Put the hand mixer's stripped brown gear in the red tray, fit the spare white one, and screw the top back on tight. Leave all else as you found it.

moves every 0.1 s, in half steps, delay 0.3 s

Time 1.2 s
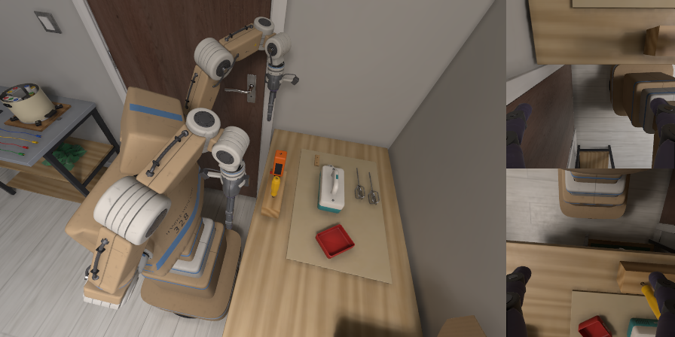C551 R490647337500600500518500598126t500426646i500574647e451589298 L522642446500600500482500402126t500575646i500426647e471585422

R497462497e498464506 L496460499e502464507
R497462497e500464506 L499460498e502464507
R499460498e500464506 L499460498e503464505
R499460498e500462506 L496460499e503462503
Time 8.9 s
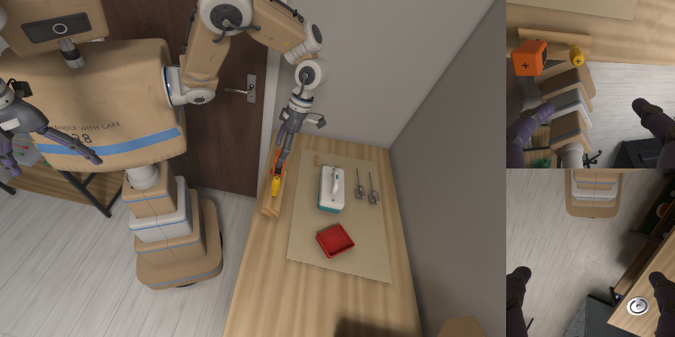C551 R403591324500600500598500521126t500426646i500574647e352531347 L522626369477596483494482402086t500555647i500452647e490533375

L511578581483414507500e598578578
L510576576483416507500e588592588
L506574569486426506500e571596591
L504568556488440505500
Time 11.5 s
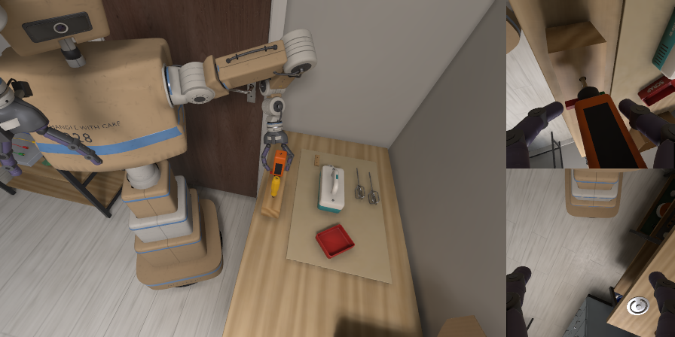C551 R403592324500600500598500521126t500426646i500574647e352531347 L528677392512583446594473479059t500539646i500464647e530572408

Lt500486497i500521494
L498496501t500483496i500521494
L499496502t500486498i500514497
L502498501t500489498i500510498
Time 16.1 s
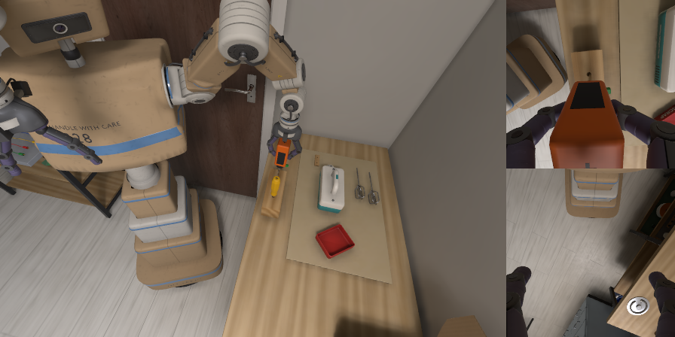C551 R403591324500600500598500521126t500426646i500574647e352531347 L530650388500600501596500472035t500525645i500473646e494541366

L610492448e564536524
L611492446e568542531
L611490446
L602490452497500497500
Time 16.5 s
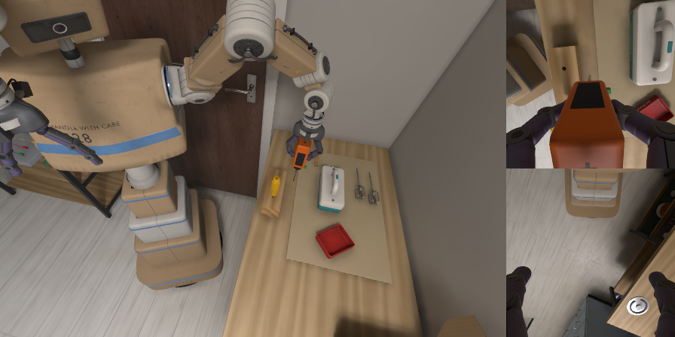C551 R403592324500600500598500521126t500426646i500574647e353531347 L547645380500600501596501472035t500525645i500473646e500542369

L588492458
L564494469
L541494481
L517494491
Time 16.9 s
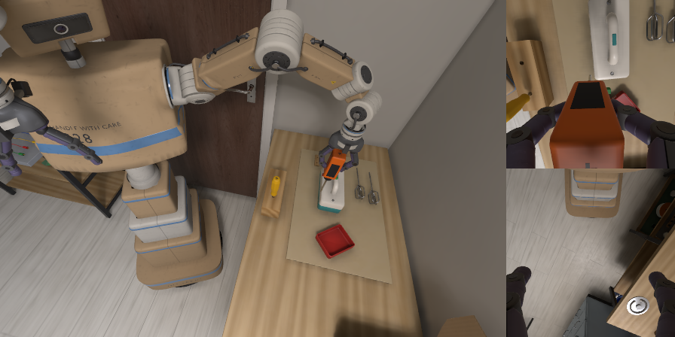C551 R403591324500600500598500521126t500426646i500574647e352531347 L572644368499600501596501472035t500525645i500473646e515553376

hold
hold
hold
hold
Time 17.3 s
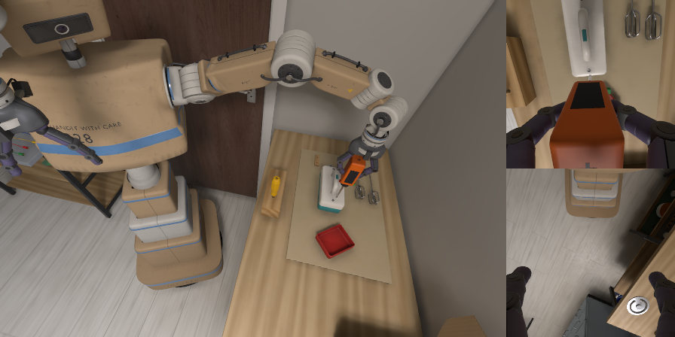C551 R403591324500600500598500521126t500426646i500574647e352531347 L582643363500600500596500472035t500525645i500473646e522562380

hold
hold
hold
hold
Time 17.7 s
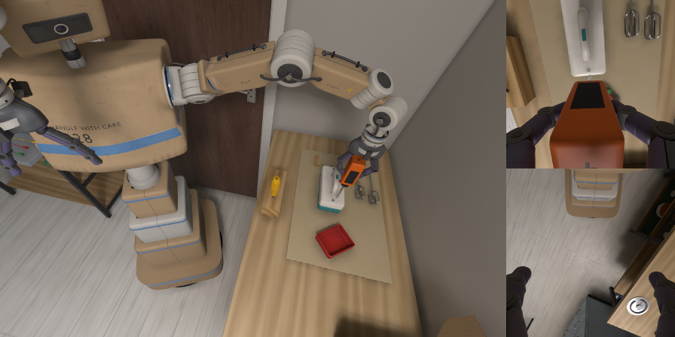C551 R403591324500600500598500521126t500426646i500574647e352531347 L582643363500600500596500472035t500525645i500473646e522562380

L493508508
L492522512
L494524513
L496516507
L494512505
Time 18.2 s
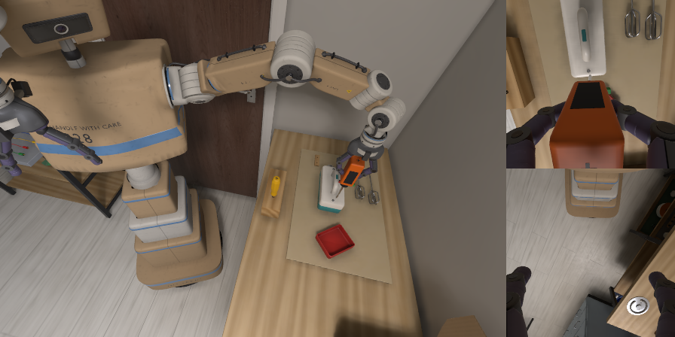C551 R403591324500600500598500521126t500426646i500574647e352531347 L582646364500600500596500472035t500525645i500473646e522562380

L495510503
L495512503
L495512503
L497512503499500502500
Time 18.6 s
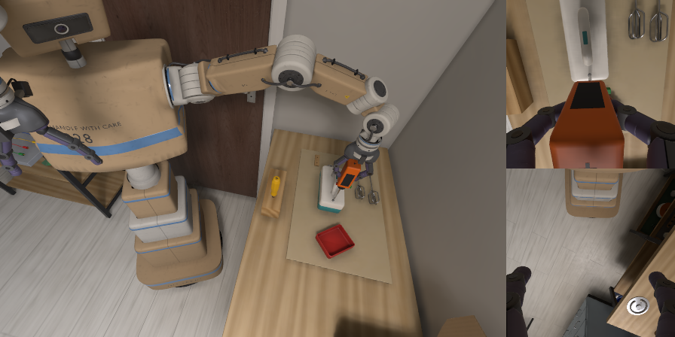C551 R403591324500600500598500521126t500426646i500574647e352531347 L582650365500600500596500472035t500525645i500473646e523564379

hold
hold
hold
hold
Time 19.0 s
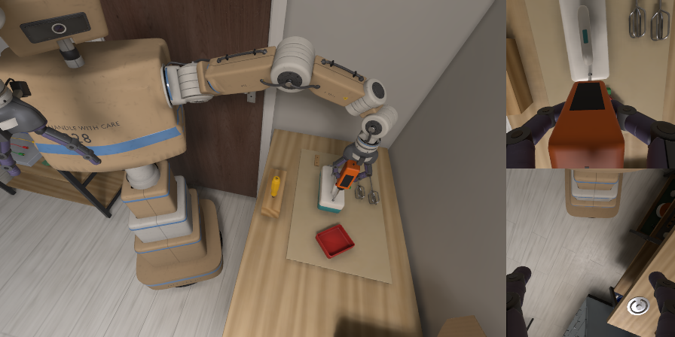C551 R402592324500600500598500521126t500426646i500574647e352531347 L582651364500600500596500472035t500525645i500473646e523565379

hold
hold
hold
hold
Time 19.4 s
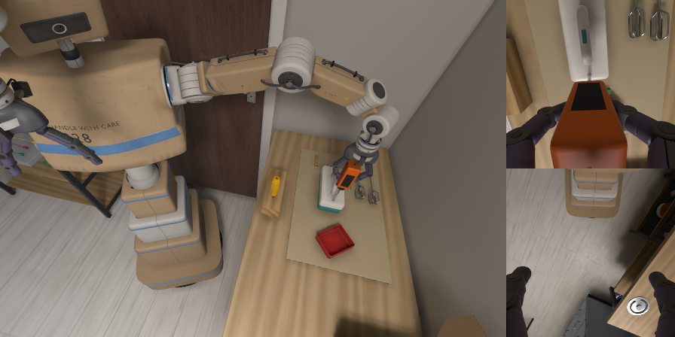C551 R403592324500600500598500521126t500426646i500574647e353531348 L582651364500600500596500472035t500525645i500473646e524565380

L494512505
hold
hold
hold
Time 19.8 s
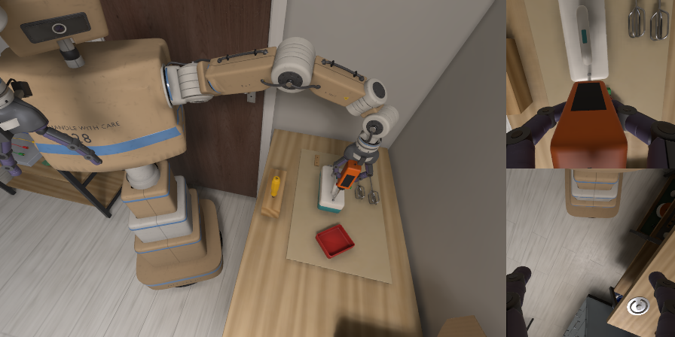C551 R403592324500600500598500521126t500426646i500574647e353531348 L582651364500600500596500472035t500525645i500473645e524566380

hold
hold
hold
hold
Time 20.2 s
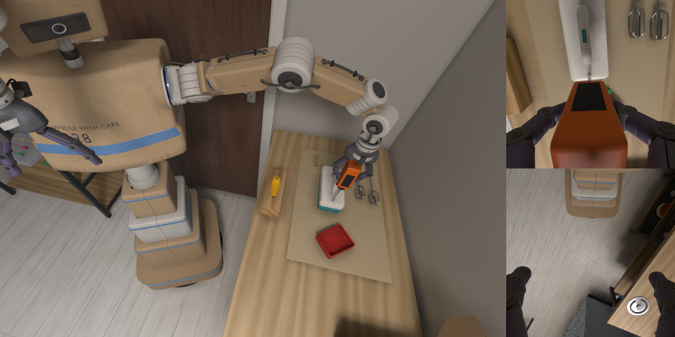C551 R403592324500600500598500521126t500426646i500574647e353531348 L582651364500600500596500472035t500525645i500473645e524565380

hold
hold
L496514507
hold
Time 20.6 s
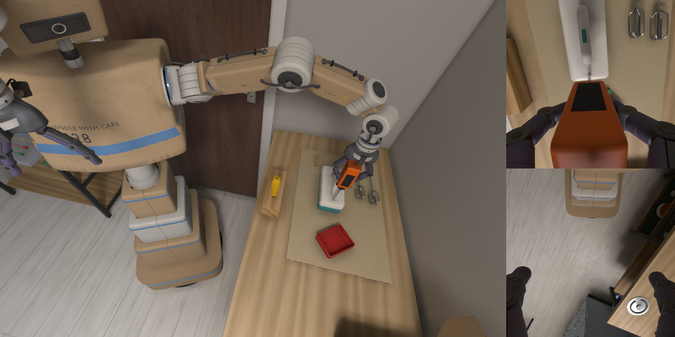C551 R403592324500600500598500521126t500426646i500574647e353531348 L582651364500600500596499472035t500525645i500473645e524565380

L494512505
L494512505
hold
hold
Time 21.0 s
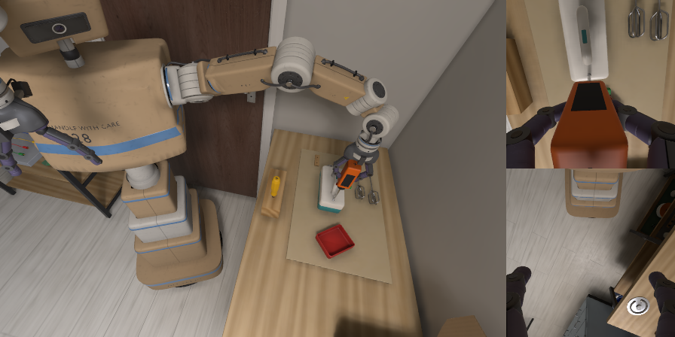C551 R403592324500600500598500521126t500426646i500574647e353531348 L582651364500600500596500472035t500525645i500473645e524565380

hold
hold
hold
hold
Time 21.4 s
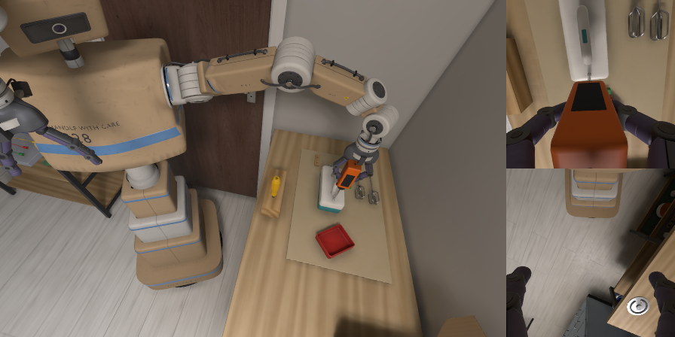C551 R403592324500600500598500521126t500426646i500574647e353531348 L582651364500600500596500472035t500525645i500473645e524565380

hold
hold
L496490505
L496464507
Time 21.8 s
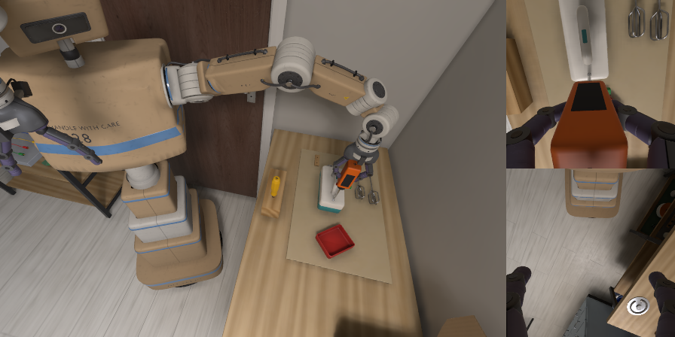C551 R403592324500600500598500521126t500426646i500574647e353531348 L582651364500600500596500472035t500525645i500473645e524565380

L498428508502498501500
L495406515
L500416542
L509442574
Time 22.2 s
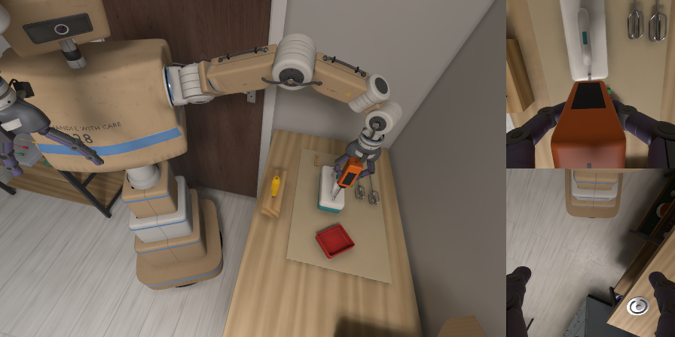C551 R404592324500600500598500521126t500426646i500574647e353531348 L582647365499600500596501472035t500525645i500473646e523563380

L519472602
L525490618
L523498616
L519504604
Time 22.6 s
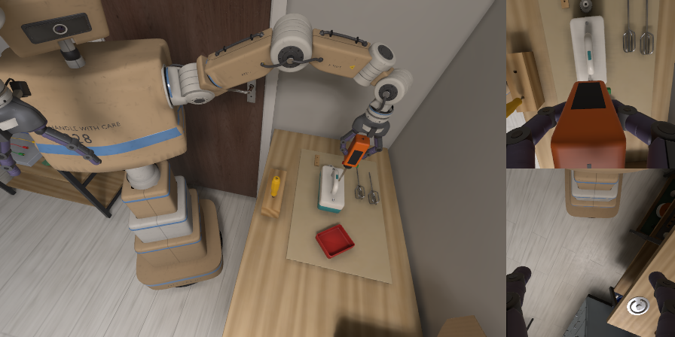C551 R403591324500600500598500521126t500426646i500574647e352531347 L584631376500600500596500473035t500525645i500473646e522556388

L510526570
L503546537
L499548516
L498538506
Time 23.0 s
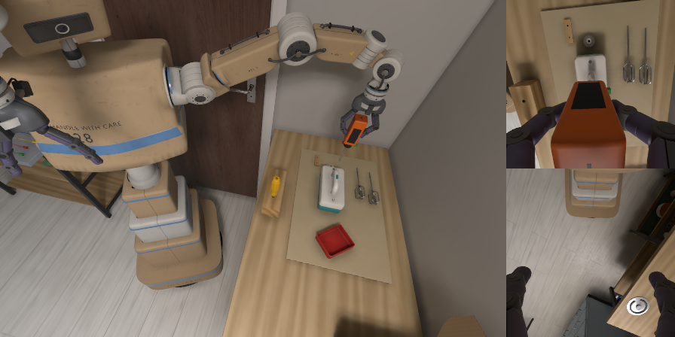C551 R403591324500600500598500521126t500426646i500574647e352531347 L590632398499600500596501473035t500525645i500473646e525560401

L495518503
hold
hold
L496494501
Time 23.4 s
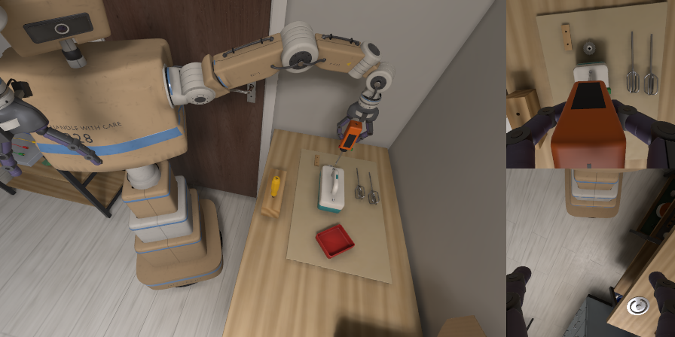C551 R403591324500600500598500521126t500426646i500574647e352531347 L591644403499600501596501473035t500525645i500473646e528565402

L496498501
L498510501
L498520501501500498500
L495520503
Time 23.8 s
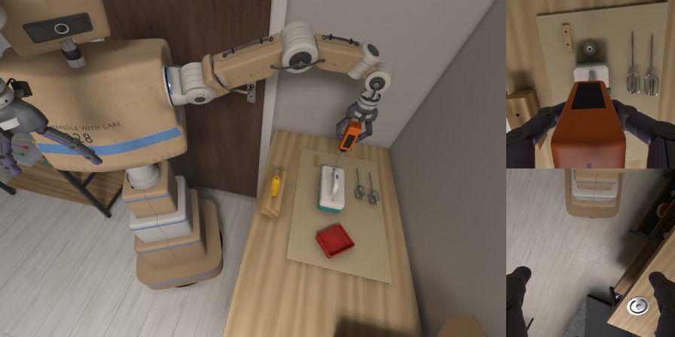C551 R403591324500600500598500521126t500426646i500574647e352531347 L590644403499600501596501473035t500525645i500473646e528565402

L495516503499500498500
L495512503
L495510503
L496512501
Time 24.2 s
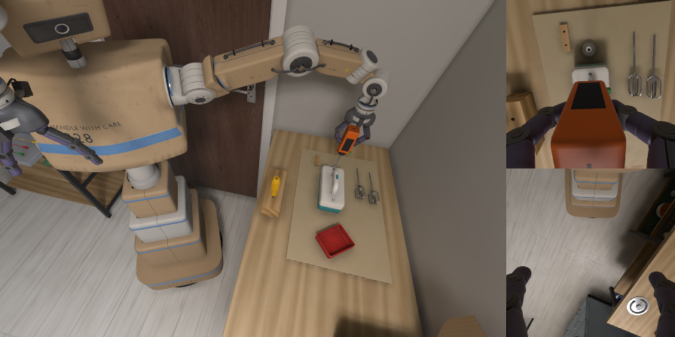C551 R403591324500600500598500521126t500426646i500574647e352531347 L591649403500600501596500473035t500525645i500473646e528567401

L496512501
hold
hold
hold
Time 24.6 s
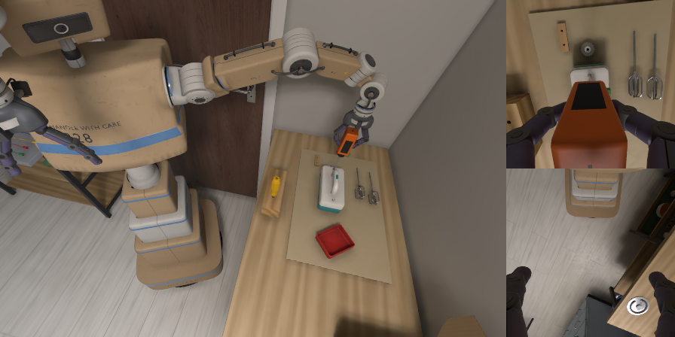C551 R403591324500600500598500521126t500426646i500574647e352531347 L591651403501600501596499473035t500525645i500473645e529568401

hold
hold
hold
hold
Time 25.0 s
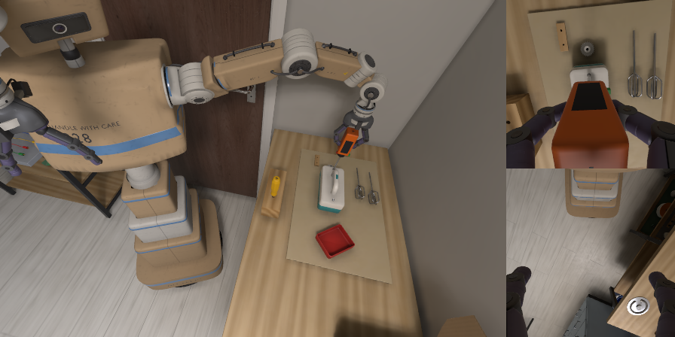C551 R403592324500600500598500521126t500426646i500574647e353531348 L591651403501600501596499472035t500525645i500474645e529569401

hold
hold
hold
hold
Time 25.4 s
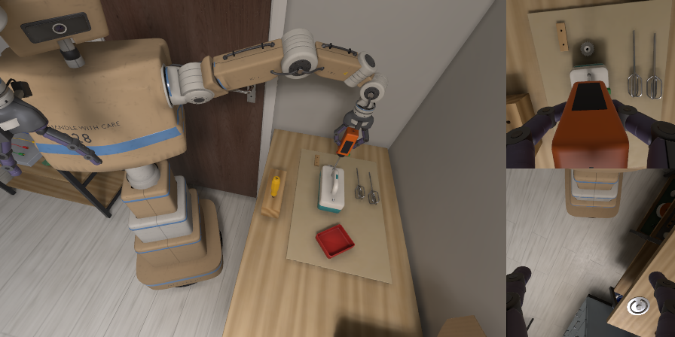C551 R403592324500600500598500521126t500426646i500574647e353531348 L591651402501600501596499472035t500525645i500474645e529569401

hold
hold
hold
hold
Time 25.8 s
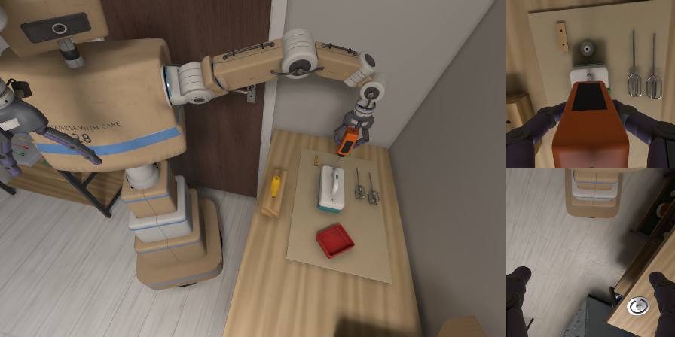C551 R403592324500600500598500521126t500426646i500574647e353531348 L591651403501600501596499472035t500525645i500474645e529569401

hold
hold
hold
hold
